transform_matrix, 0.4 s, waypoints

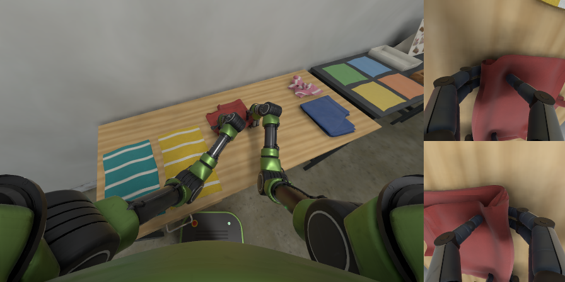R 701 -246 821, 18 8 -98, -90 -38 -19, 38, tips 0 -29 146, 12 27 146, -12 26 147. L 624 -61 821, 18 7 -98, 88 43 19, 38, tips 0 29 145, 12 -27 146, -12 -27 146. Base. Head 0 57. Camera 103 -1 1530, 54 0 -84, 0 -100 0
right matrix: 0.389 -0.904 0.178 0.701 -0.921 -0.381 0.075 -0.246 0.000 -0.193 -0.981 0.821; gripper: 0.038; thumb: 0.000 -0.029 0.146; index: 0.012 0.027 0.146; middle: -0.012 0.026 0.147
left matrix: -0.436 0.883 0.177 0.624 0.900 0.429 0.074 -0.061 -0.010 0.192 -0.981 0.821; gripper: 0.038; thumb: 0.000 0.029 0.145; index: 0.012 -0.027 0.146; middle: -0.012 -0.027 0.146
base: 0.000 0.000 0.000
head: 0.000 1.002

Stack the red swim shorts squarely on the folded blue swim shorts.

right matrix: 0.389 -0.895 0.219 0.706 -0.921 -0.377 0.093 -0.244 -0.001 -0.238 -0.971 0.820; gripper: 0.011; thumb: 0.000 -0.009 0.141; index: 0.012 0.013 0.143; middle: -0.012 0.012 0.144
left matrix: -0.435 0.873 0.219 0.629 0.900 0.425 0.092 -0.059 -0.012 0.237 -0.971 0.820; gripper: 0.021; thumb: 0.000 0.015 0.142; index: 0.012 -0.016 0.144; middle: -0.012 -0.016 0.144
